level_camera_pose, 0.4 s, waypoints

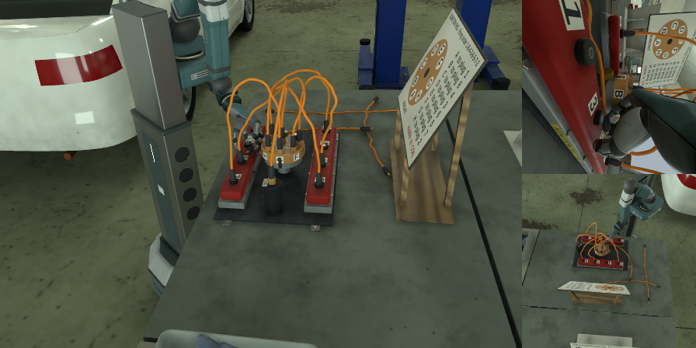R -103 733 1290, -17 67 -72, 96 -6 -28, 28, tips 15 20 124, 15 83 125, 6 44 74. Base. Camera 1660, -4 55 84, 100 7 0
R474683573483567428596494472028t500500500i500500500m500500500 B500500500

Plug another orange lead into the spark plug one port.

R474683573483567428596494472016t500506500i500491500m501500500
